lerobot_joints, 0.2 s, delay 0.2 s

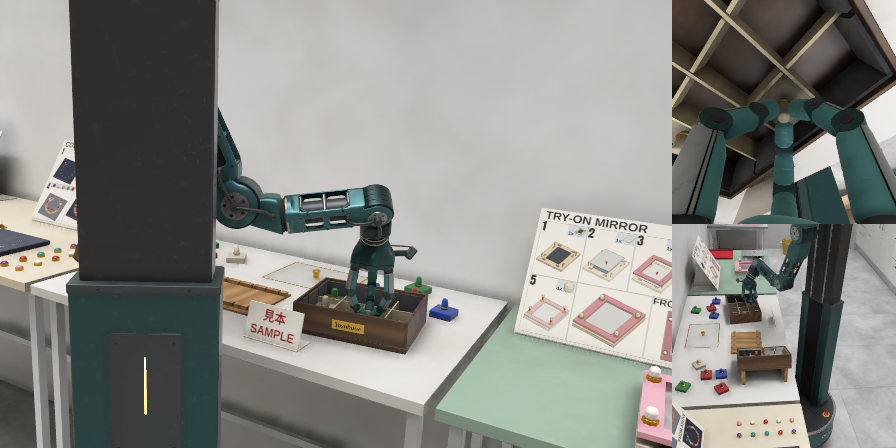R joints 96 17 82 36 -93 102, 93 -410 65, -6 1 -100, -97 23 6, 12, tips 0 -14 152, 12 7 153, -13 8 152. Torso joints 823. Base. Camera -1128 -170 538, 97 -13 -23, -12 -99 6
{"j1.pos": 96.1, "j2.pos": 17.4, "j3.pos": 81.9, "j4.pos": 36.3, "j5.pos": -93.0, "j6.pos": 101.5, "grip.pos": 8, "thumb_x.pos": 0.0, "thumb_y.pos": -14.2, "thumb_z.pos": 152.5, "index_x.pos": 12.0, "index_y.pos": 6.9, "index_z.pos": 152.8, "middle_x.pos": -13.1, "middle_y.pos": 7.6, "middle_z.pos": 152.2, "t1.pos": 823.1, "forward.pos": 0.0, "left.pos": 0.0, "turn_left.pos": 0.0}

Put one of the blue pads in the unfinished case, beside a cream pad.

{"j1.pos": 93.5, "j2.pos": 16.8, "j3.pos": 91.1, "j4.pos": 36.9, "j5.pos": -99.8, "j6.pos": 106.9, "grip.pos": 16, "thumb_x.pos": 0.0, "thumb_y.pos": -20.2, "thumb_z.pos": 152.5, "index_x.pos": 18.0, "index_y.pos": 9.9, "index_z.pos": 152.8, "middle_x.pos": -18.1, "middle_y.pos": 10.6, "middle_z.pos": 152.2, "t1.pos": 823.1, "forward.pos": 0.0, "left.pos": 0.0, "turn_left.pos": 0.0}
